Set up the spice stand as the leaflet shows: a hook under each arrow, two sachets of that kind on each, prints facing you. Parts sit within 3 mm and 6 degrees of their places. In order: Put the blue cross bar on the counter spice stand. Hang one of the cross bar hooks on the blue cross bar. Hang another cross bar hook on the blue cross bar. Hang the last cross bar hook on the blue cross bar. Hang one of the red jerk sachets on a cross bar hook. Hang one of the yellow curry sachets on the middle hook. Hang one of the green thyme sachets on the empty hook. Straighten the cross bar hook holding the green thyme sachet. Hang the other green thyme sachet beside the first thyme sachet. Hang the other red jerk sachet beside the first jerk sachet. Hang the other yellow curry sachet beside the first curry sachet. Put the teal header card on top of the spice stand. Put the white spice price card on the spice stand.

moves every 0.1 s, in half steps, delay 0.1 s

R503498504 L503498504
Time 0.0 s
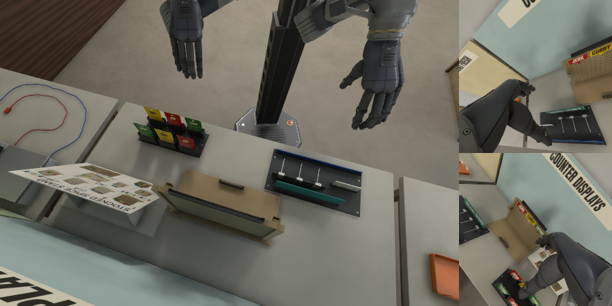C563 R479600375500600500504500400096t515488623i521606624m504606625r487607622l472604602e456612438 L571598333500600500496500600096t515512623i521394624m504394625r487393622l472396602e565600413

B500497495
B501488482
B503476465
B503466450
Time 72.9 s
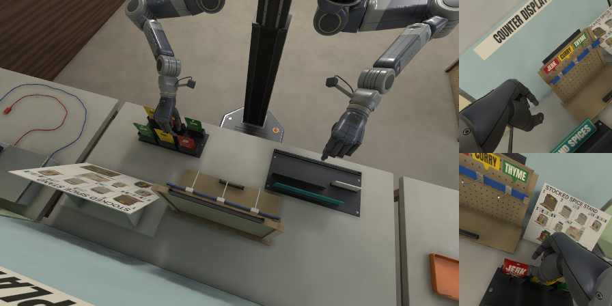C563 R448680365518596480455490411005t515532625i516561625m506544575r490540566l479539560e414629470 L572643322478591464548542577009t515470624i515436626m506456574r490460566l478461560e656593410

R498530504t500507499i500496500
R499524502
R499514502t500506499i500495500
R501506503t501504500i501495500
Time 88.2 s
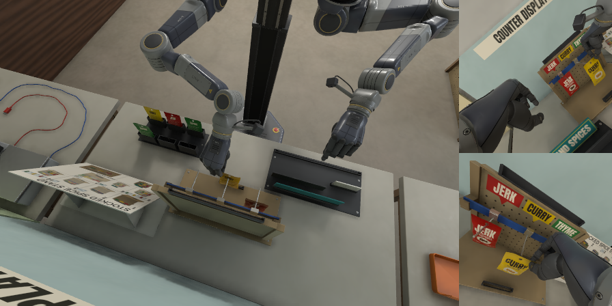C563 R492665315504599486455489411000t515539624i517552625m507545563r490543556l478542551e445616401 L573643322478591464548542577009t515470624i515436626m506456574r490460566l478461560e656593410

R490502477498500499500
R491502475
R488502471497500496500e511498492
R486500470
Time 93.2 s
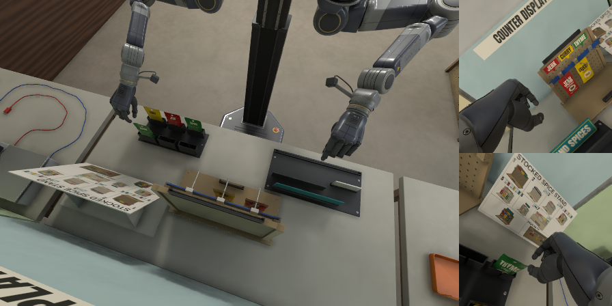C563 R402677380490599489459486410004t515533624i515561626m506543574r490541566l478539560e415616487 L572643322478591464548542577009t515470624i515436626m506456574r490460566l478461560e656593410

hold
R499512502
R499524502
R499530502
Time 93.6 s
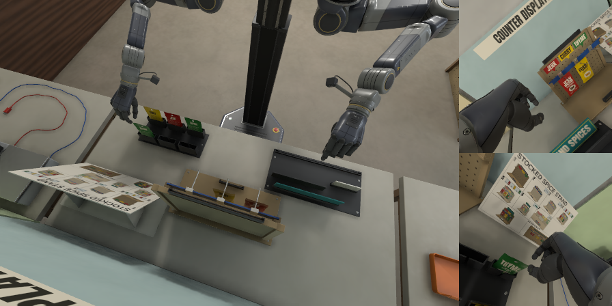C563 R402679380490599489459486410004t515533624i515561626m506543574r490541566l478539560e415617487 L572643322478591464548542577009t515470624i515436626m506456574r490460566l478461560e656593410

R501530503t500503500i501495500
R501524503t500504500
R501514503i501494500
R500506500t500503501i500494500
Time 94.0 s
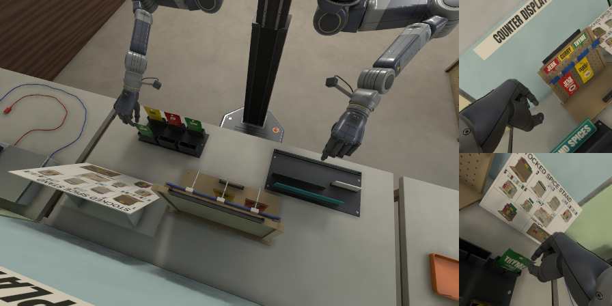C563 R402685380490599489459486410000t515535624i516557626m506543574r490541566l478539560e416622487 L572643322478591464548542577009t515470624i515436626m506456574r490460566l478461560e656593410

Rt500503500i500494499
Rt500504500
R501498503t500502499
Rt500507498i501493498m500501499r500500499l501500499
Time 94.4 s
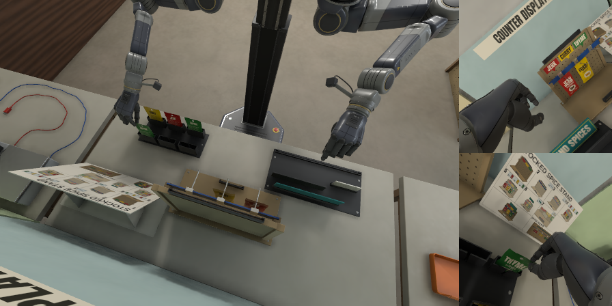C563 R402686380490599489459486410000t515537625i516553626m506543574r490541566l478539560e416622487 L572643322478591464548542577009t515470624i515436626m506456574r490460566l478461560e656593410

Rt501511496i502489496m501500497r500500497l501500497
R501496503
R502480501m500500497r500500497l501501497
R502460501m500500497r500500497l501501497e493468501
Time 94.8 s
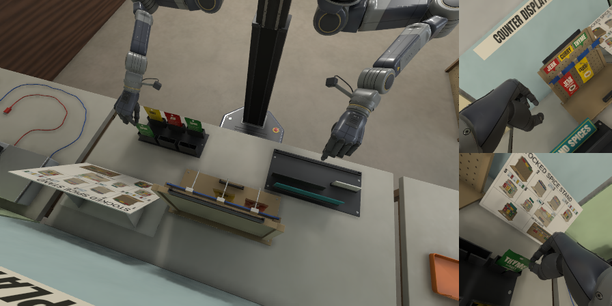C563 R402685380490599489459486410000t515539624i517551625m507543571r490540563l479539557e416622487 L572643322478591464548542577009t515470624i515436626m506456574r490460566l478461560e656593410

R502438501m500500497e491454500
R503424499m500500497r500500497l500500498e491444500
R515422492e491448491
R532432478m500500497r500501497l500500498e490464477
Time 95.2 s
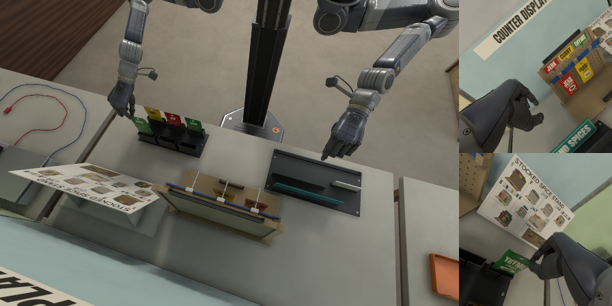C563 R402671380489599489459486410000t515539624i517551625m506543567r490540560l479540554e414613487 L572643322478591464548542577009t515470624i515436626m506456574r490460566l478461560e656593410

R553460460499500497500e487488452
R572486445500500496500e484504433
R580500438m500501498r500501498l500501499e485510417
R580500438499500497500e490512411
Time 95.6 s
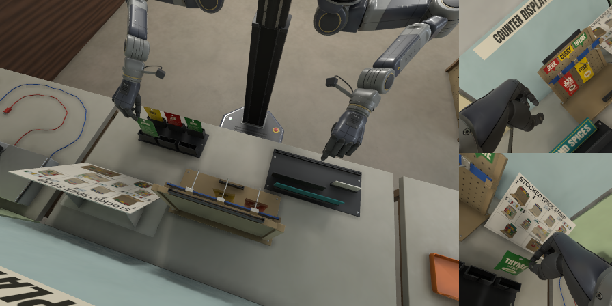C563 R415664370491599489459487410000t515539624i517551625m506543565r490541558l479540552e411609478 L572643322478591464548542577009t515470624i515436626m506456574r490460566l478461560e656593410

R581498441500500496500e497512408
R581498441500502496500e501514408
R579500440t502510497m500501499r500501499l500501499e508510403
R579500440499500497500e515506404
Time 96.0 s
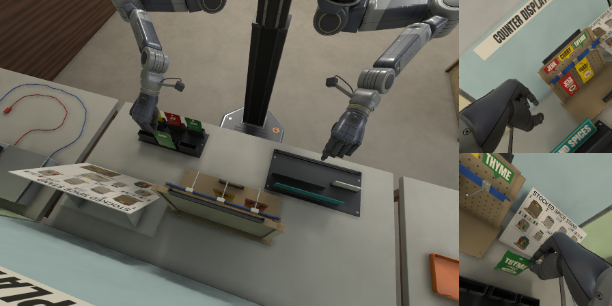C563 R433664356494599490457488410000t515539624i517551625m506544563r490542556l478541551e410611459 L572643322478591464548542577009t515470624i515436626m506456574r490460566l478461560e656593410

R580498438500500496500e520506406
R579498440500500496500e530506405
R579500440500500496500e538508407
R576500441e541506413
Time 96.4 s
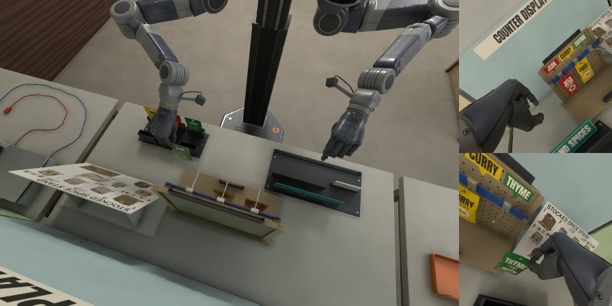C563 R453664340497599490457490410000t515539624i517551625m506545562r490543556l478542550e417613432 L572643322478591464548542577009t515470624i515436626m506456574r490460566l478461560e656593410

R567500445498500499500e543504423
R558500449e542502434
R544500460e536502449
R529500470e528502465
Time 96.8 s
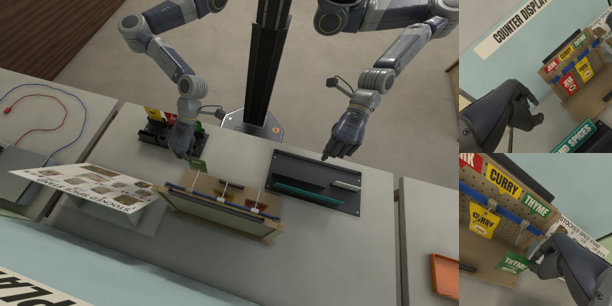C563 R466665330498599490457490410000t515539624i517551625m506545562r490543556l478542550e424614420 L572643322478591464548542577009t515470624i515436626m506456574r490460566l478461560e656593410

R515500485e514498482
Re506502494
hold
hold
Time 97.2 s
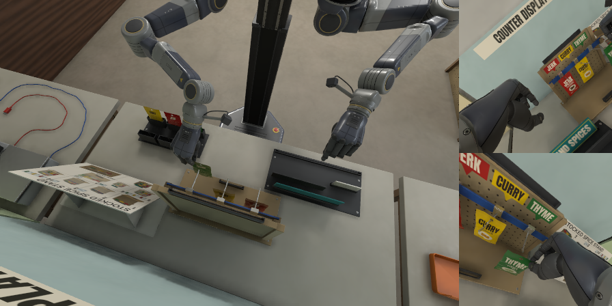C563 R469665326498599490457490410000t515539624i517551625m506545562r490543556l478542550e428614415 L572643322478591464548542577009t515470624i515436626m506456574r490460566l478461560e656593410

hold
hold
hold
R498498504
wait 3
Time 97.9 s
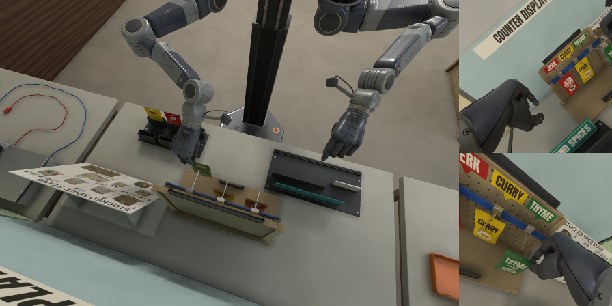C563 R468665327498599490457490410000t515539624i517551625m506545562r490543556l478542550e428614416 L572643322478591464548542577009t515470624i515436626m506456574r490460566l478461560e656593410

R498500490501502498500
R495500479504502497500
R494502477
R494502477
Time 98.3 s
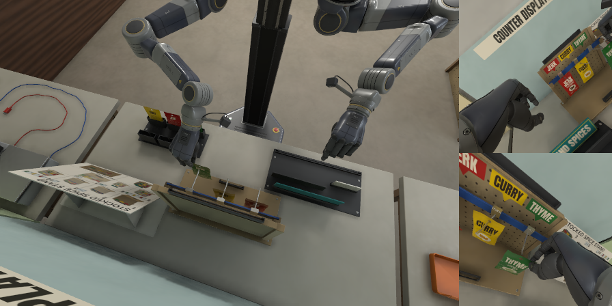C563 R468665324499600491456491411000t515539624i517551625m506545562r490543556l478542550e429614414 L572643322478591464548542577009t515470624i515436626m506456574r490460566l478461560e656593410

R492502477498500499500
R490502477
R488502471498500499500e511496488
R487500468497500496500
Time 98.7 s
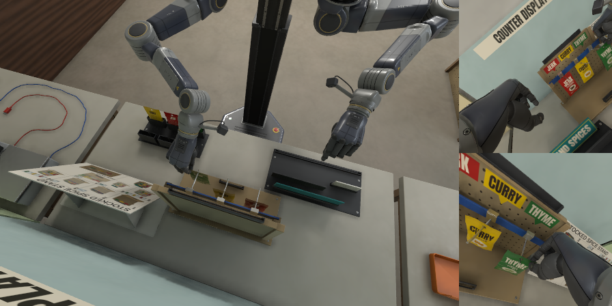C563 R466666318499600491456492411000t515539624i517551625m506545562r490543556l478542550e432615412 L572643322478591464548542577009t515470624i515436626m506456574r490460566l478461560e656593410

R487498468
R489498474499500497500
R493498487
R496498498498500499500
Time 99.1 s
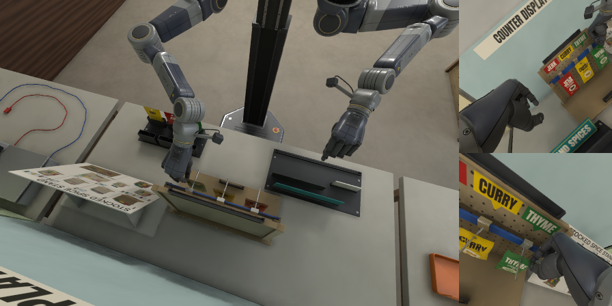C563 R464666311501600490456492411000t515539624i517551625m506545562r490543556l478542550e434614409 L572643322478591464548542577009t515470624i515436626m506456574r490460566l478461560e656593410

hold
hold
Rt502508498i501493498
R501500503t500503499i500498499
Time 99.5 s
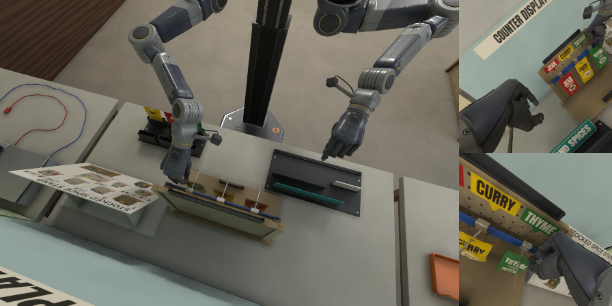C563 R463666310502599490456492411000t515539624i517551625m506545562r490543556l478542550e434615409 L572643322478591464548542577009t515470624i515436626m506456574r490460566l478461560e656593410

Rt500499500i500500499
R501496503t500498500i500502500
R498482504t500498500i499506501
R499468502t500505499i500499500
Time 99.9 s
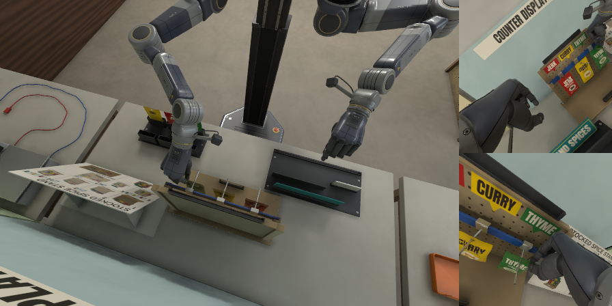C563 R464666310502599490456492411000t515535625i517551625m506545562r490543556l478542550e434614409 L572643322478591464548542577009t515470624i515436626m506456574r490460566l478461560e656593410

R501460498499500502500t500501499i499505500
R506458492495498504500t500491500i498516499m500499504r500499504l500499503
R515470481491494509500t500489499i498519497m500498507e515482485
R520488470489492512500t500493500i499512498m500499508r500498507l501498506e521486482
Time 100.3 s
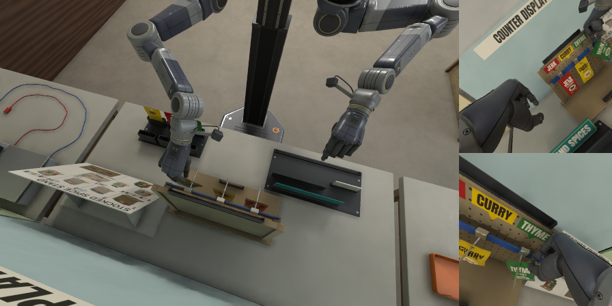C563 R464658309499599487457488410005t515531624i516559626m506545565r490542558l478541552e436610407 L572643322478591464548542577009t515470624i515436626m506456574r490460566l478461560e656593410

R520500470489492512500t500499500i500503500m500500504l501499503e524500481
R515508476490494511500t500502500i500497501m500501503r500500503e518508487
R508516489493496505500i500497501m500500502r500500502l500500502
R503522499t500501500m500500502r500500502
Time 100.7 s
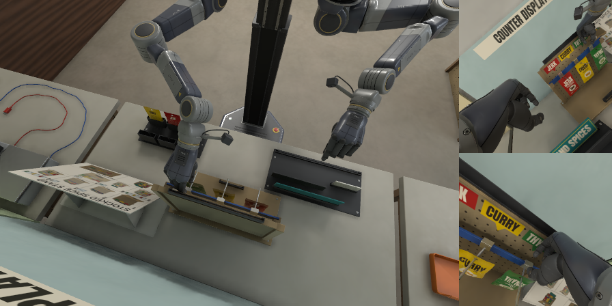C563 R468658302492598480463478409012t515528624i515566625m507544571r490541563l479540556e440611404 L573643322478591464548542577009t515470624i515436626m506456574r490460566l478461560e656593410

R499522502m500500502
R499520502r500500502l500500502
R498512504m500500502
hold
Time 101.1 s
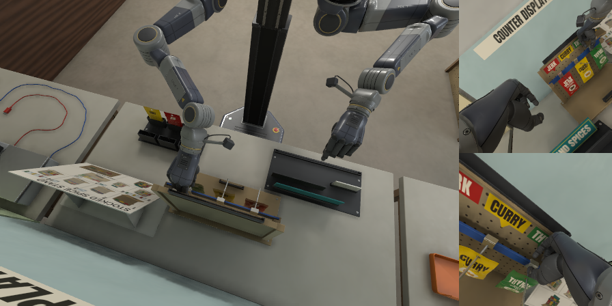C563 R469663302492598479464478409011t515529624i515565626m507544573r490540566l478539559e440614404 L572643322478591464548542577009t515470624i515436626m506456574r490460566l478461560e656593410

hold
Rt500504500i500495500
hold
Rt500504500i501494500
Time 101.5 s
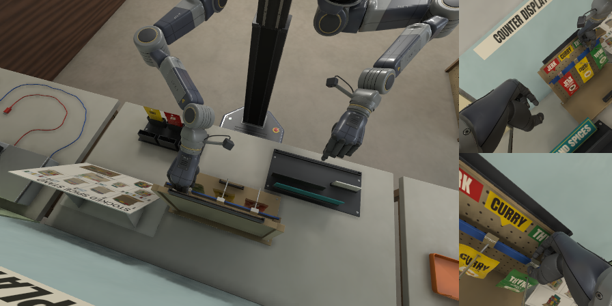C563 R468663302492597479464478409006t515532624i515562626m507544574r490541566l478539559e440614404 L572643322478591464548542577009t515470624i515436626m506456574r490460566l478461560e656593410

Rt500504500i501494500
Rt500504500i501494500
Rt500504500i500499499
R501500503t500501500i500496499
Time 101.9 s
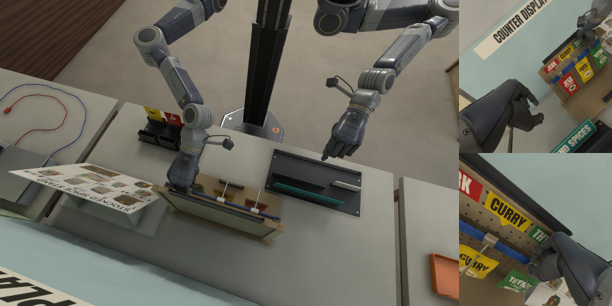C563 R468663302492597479464478409001t515535625i516559627m507544574r490541566l478539559e440613404 L572643322478591464548542577009t515470624i515436626m506456574r490460566l478461560e656593410

Rt500505498i501491497m500500499r500500498l501500499
Rt501508497i502487496m500500497r500500497l501500497
hold
Rm500500497r500500497l501500497
Ri502489497m500500497r500500497
Rm500500497l500500498
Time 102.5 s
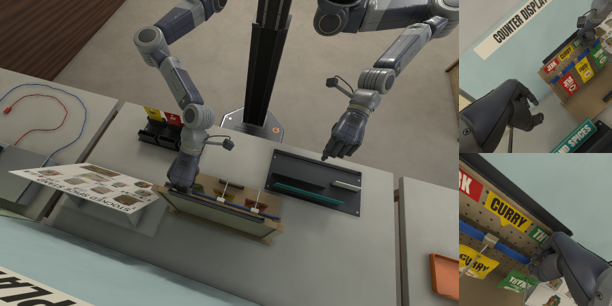C563 R468663302492597479464478410000t515536624i516558626m507544571r491540562l479540556e440614404 L572643322478591464548542577009t515470624i515436626m506456574r490460566l478461560e656593410

R498498504m500500497r499500497l500500498
R495498504
Rm500500497r500501497l500501498
R495498504
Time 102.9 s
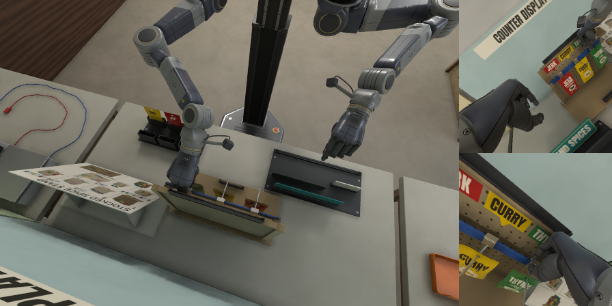C563 R468663302492597479464478409000t515535624i516558626m507544568r490540560l479540554e440614404 L572643322478591464548542577009t515470624i515436626m506456574r490460566l478461560e656593410

Rm500500497r500501498l500501498
hold
Rm500501498r499501498l500501499
hold
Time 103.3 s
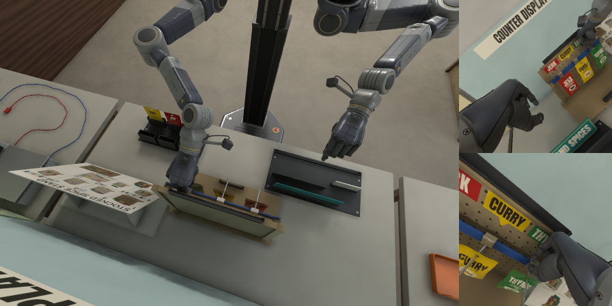C563 R468663302492597479464478409001t515535624i516557626m507545564r490542556l478542551e439614404 L572643322478591464548542577009t515470624i515436626m506456574r490460566l478461560e656593410

hold
hold
R501498503
R503498504
R503498504
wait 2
R503498504
R504498502
